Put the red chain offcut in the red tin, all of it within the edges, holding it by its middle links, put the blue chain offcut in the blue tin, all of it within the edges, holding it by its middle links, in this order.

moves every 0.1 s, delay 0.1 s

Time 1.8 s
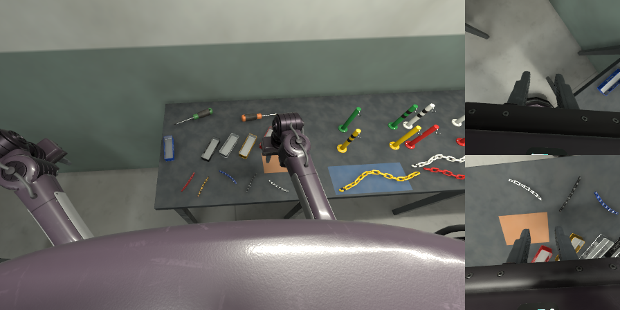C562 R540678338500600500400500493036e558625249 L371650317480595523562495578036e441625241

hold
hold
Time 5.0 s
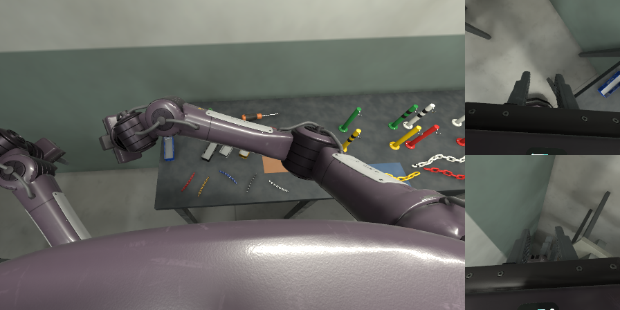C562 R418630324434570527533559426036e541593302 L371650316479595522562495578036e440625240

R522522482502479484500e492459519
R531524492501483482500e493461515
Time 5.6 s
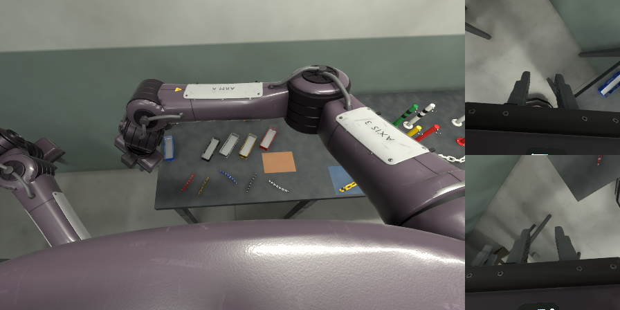C562 R434644318459591509577540451036e537568312 L371650316479595522562495578036e440625240

R538505515500498485500e495475502
R534501514501500487500e494479501
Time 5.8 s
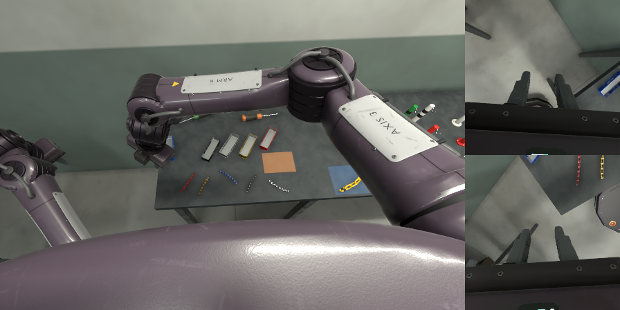C562 R443646322470595508583530453036e536562313 L371650316479595522562495578036e441625240

R529499513501501489500e495484499 L501498499
R521498510501501492500e495489499
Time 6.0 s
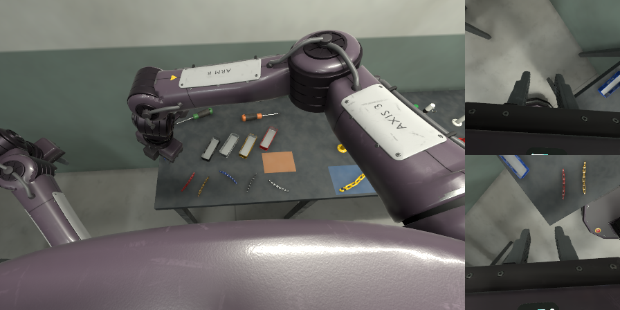C562 R451646325480598509585522453036e536556314 L371649316479595522562495578036e440625240

R514499505501501495500e497492499 Le499500502
R508499502
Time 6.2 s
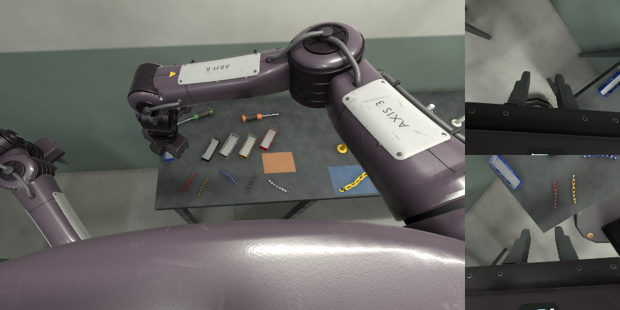C562 R455646328486599510586517453036e535554314 L371649316479595522562495578036e440625240

hold
hold
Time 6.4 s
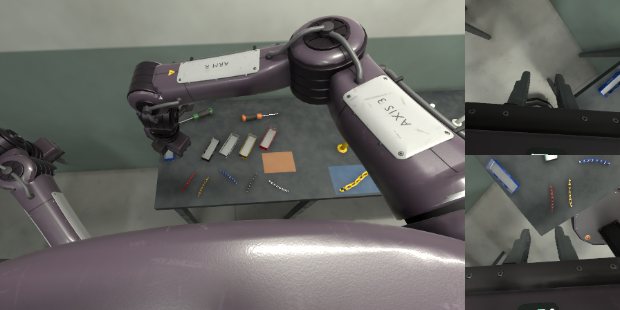C562 R457646329488599510586516452036e535553314 L371650316479595523562495578036e441625240

hold
hold
R501501498 L501501499
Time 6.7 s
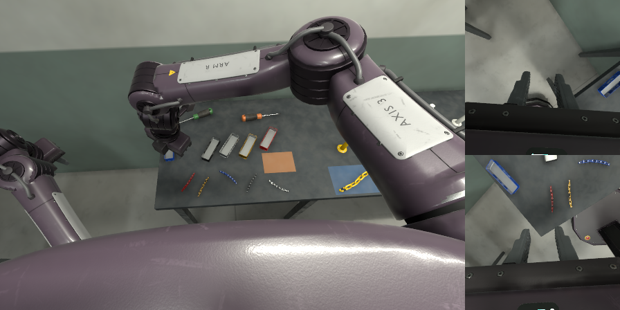C562 R457647329488599510586515452036e535553314 L371650316479595522562495578036e441625240

R501506498e498507499 L501506499e498507501
R502512499e498513499 L501512498e498514501
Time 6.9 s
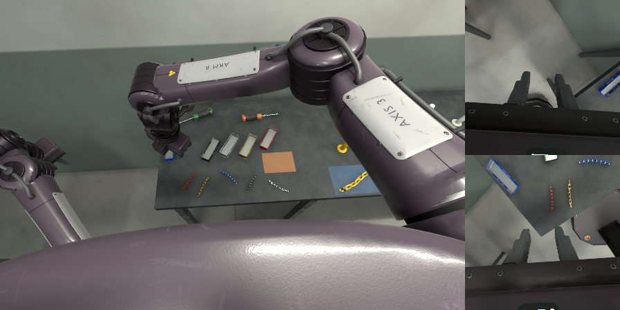C562 R457647328488599510586516452036e535553314 L371650316479595523562495578036e441625240

R502516499e498518499 L501516499e498519502
R501519500e498521499 L501519499e499520502
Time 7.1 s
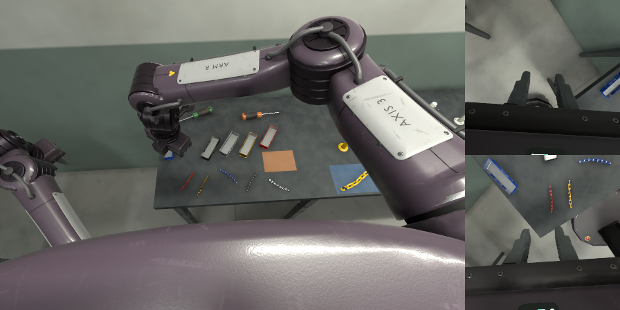C562 R457647329488599510586515452036e535552314 L371650316479595522562495578036e441624240

R501524499e497524499 L502524499e500521501
R501525499e497525499 L501525499e500521500
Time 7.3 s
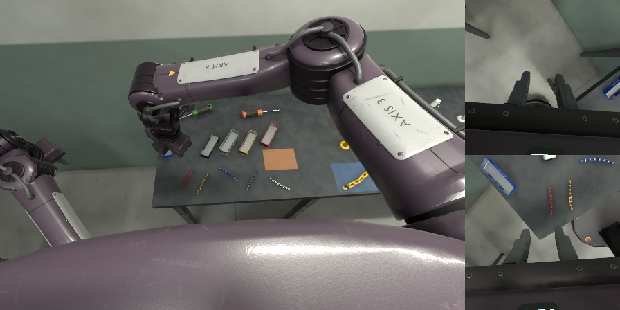C562 R457647329488599510586515452036e535552314 L371650316479595522562495578036e441624240

R502522499e498523499 L501521499e499520501
R502519498e498521499 L501519499e498519501
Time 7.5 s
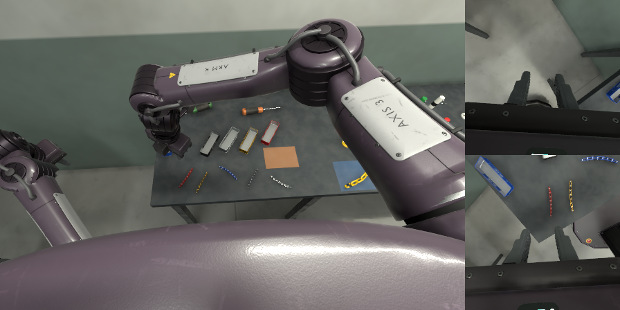C562 R457648329488599510586515452036e535553313 L371652316479595522562495578036e441624240

R502518498e498520499 L502517499e498519501
R501519499e498520499 L501518499e498520501
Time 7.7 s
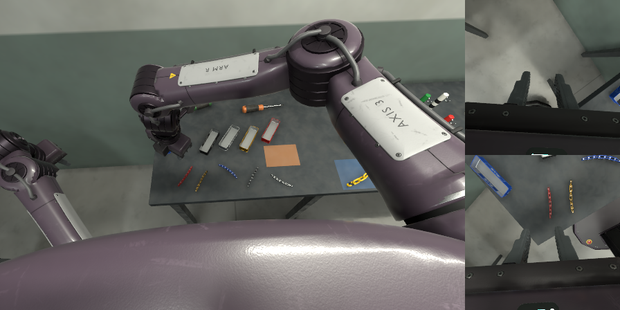C562 R457648328488599510586515452036e535553313 L371652316479595522562495578036e441624240

R501520499e498521499 L501520499e498520502
R501519499e498521499 L501519499e498520502
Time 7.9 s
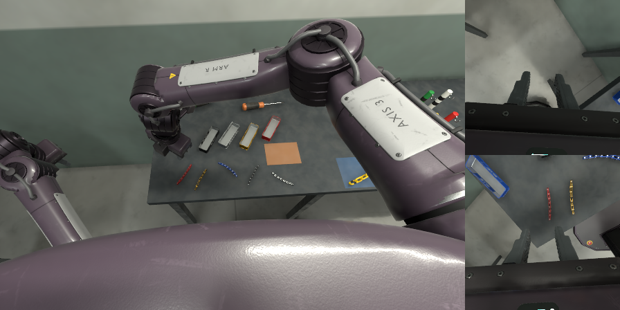C562 R457648329488599510586516452036e534553314 L371652316479595522562495578036e441624240

R501519499e498521499 L501519499e499520502
R501518499e498520499 L501518499e498520502
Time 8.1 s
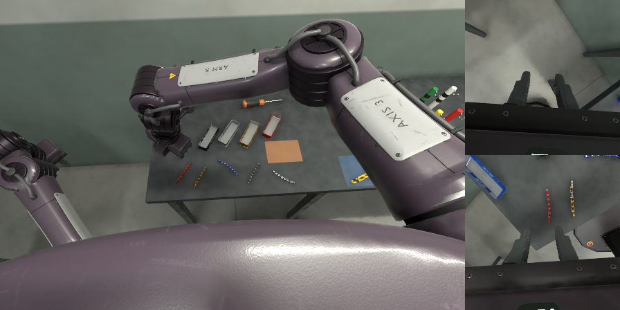C562 R457648329488599510586515452036e535553313 L371652316479595522562495578036e441624240

R502519499e498521499 L501518499e498520502
R502519499e499521499 L501518499e498520501
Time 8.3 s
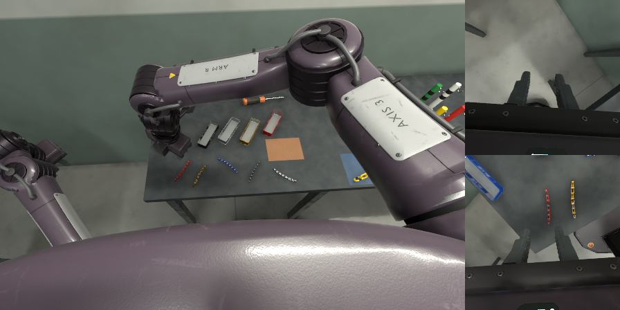C562 R457648329488599510586515452036e534553313 L371651316479595522562495578036e441624240

R501519499e498521499 L501519499e498520501
R501520499e498521499 L501520499e499520501
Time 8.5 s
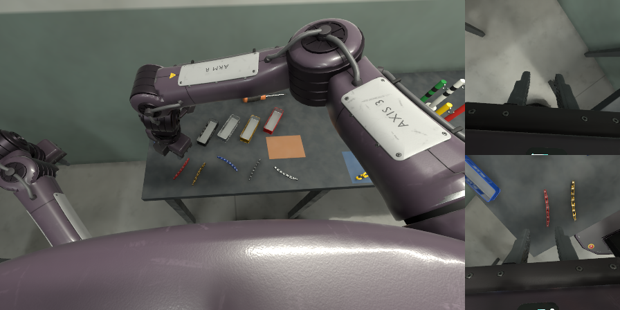C562 R457648329488599510586515452036e535553314 L371651316479595522562495578036e441624240

R501519499e498521499 L501519499e498520502
R501519499e498521499 L501518499e498520502
